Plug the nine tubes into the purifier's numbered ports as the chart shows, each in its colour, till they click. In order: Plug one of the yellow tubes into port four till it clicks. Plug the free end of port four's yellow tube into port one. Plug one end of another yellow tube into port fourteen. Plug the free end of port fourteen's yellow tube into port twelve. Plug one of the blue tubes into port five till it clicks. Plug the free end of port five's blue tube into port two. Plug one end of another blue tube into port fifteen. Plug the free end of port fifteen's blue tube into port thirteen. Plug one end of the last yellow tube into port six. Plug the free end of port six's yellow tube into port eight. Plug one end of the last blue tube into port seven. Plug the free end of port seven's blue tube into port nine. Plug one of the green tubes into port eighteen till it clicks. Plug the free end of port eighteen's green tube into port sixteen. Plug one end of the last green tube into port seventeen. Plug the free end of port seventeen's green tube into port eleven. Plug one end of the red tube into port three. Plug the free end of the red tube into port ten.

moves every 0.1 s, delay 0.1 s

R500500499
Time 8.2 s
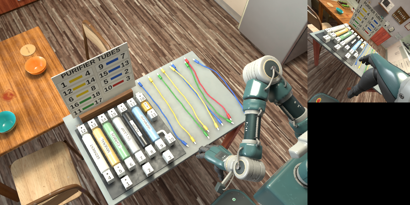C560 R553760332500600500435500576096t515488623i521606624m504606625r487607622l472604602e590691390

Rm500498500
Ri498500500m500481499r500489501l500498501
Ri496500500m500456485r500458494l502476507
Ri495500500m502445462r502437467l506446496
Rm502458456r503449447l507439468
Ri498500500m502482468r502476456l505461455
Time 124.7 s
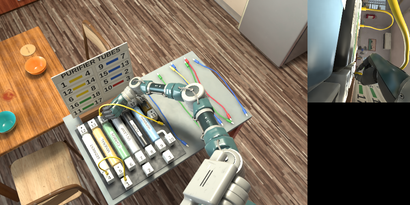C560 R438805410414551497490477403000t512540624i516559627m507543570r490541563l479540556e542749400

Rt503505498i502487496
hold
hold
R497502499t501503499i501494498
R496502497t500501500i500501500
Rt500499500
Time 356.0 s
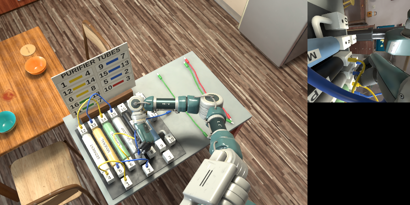C560 R483803362460570440578492438000t515536624i516557625m507545563r490543556l478542551e559763396

R497511501498500497500i509459473r500501500
R497513502498500497500t507540476
R497514502498500497500
Rt510535479
R499510499
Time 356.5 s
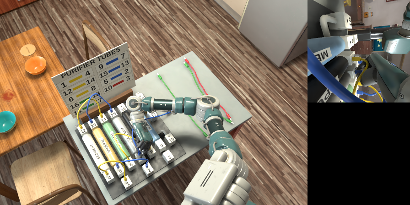C560 R482806364464568437578485439000t509545620i515565626m507545563r490543556l478542551e556765395

Rt511532481i511451471
hold
hold
R502506495t511528484i510455476m500500501r500499500l500500501
R504503493t508511495i505470488m500498503r499499502
R504502493t506491502i501493497m499500506r500498505l501499504
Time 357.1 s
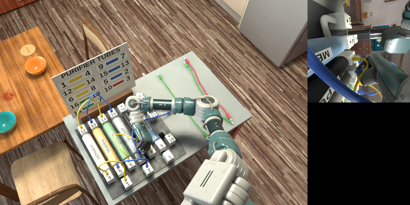C560 R482806363464569437578485439000t509543621i516563626m507544564r490543557l478542552e557764395

Rt505485503i499503499m499499507r500498508l501498505
R501503496t506485503i498505500m500500506r500499504
R500500497t505488502i498506501m500500502r500500502l500499504
Rt504490501i499502500m500500502r500500502l500499504
R500498498t503494501m500500502l500499505
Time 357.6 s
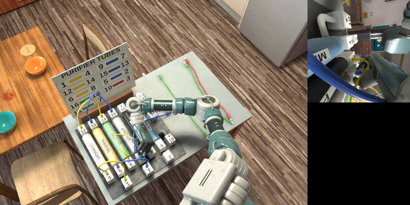C560 R483806362464569437578485439015t516525625i515566626m506544571r490541564l478539558e557765395

R500493498t501497500l501499505
R500487498t501500500m500500502r500499501
R500483498t499502500
R500483499t499503500
R500489499t498503500
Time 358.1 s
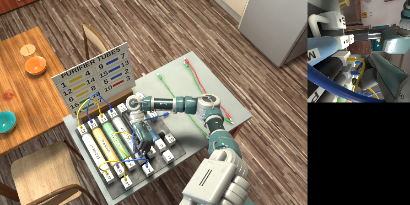C560 R483800362464569437578486439016t517524625i515566625m506543574r490540566l479538563e558763396

R501496499t499503499l500500499
Rt499503499l500500498
Rt499504500i500498500l500501497
Rt500504500i501496500
Rt500504500
Rt500504500i500496500
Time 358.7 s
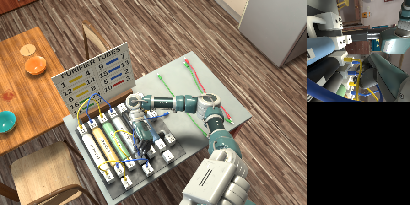C560 R483799362464569437578486439009t515529624i515564625m506543574r490540566l479539560e558762396

Rt500504500i500496500
Rt500504500i500496500
Rt500504500i500496500
Rt500504500i500496500
Rt500504500i500496500
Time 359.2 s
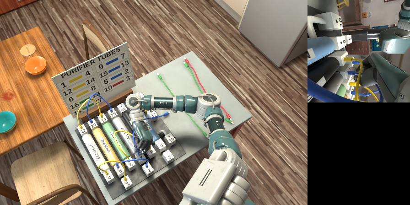C560 R483799362464569437578485439001t515534624i516558625m506543574r490540566l479539560e558762397

Rt500505500i500495500
Rt501500500i501495500
Rt501502500
Rt502510497i502490497m500500499r500500499l500500499
Rt501511497m500500498l500500498
